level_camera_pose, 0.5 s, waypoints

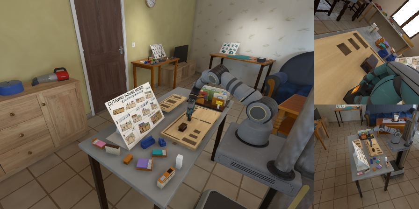R 250 585 978, 0 100 -2, -56 -2 -83, 17, tips 13 25 104, 20 54 105, 5 54 105. Base. Camera 637, 1 46 89, 100 -2 0
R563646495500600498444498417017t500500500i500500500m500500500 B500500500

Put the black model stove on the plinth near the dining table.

R563648495500600498445498417002t501518493i499490497m500491496
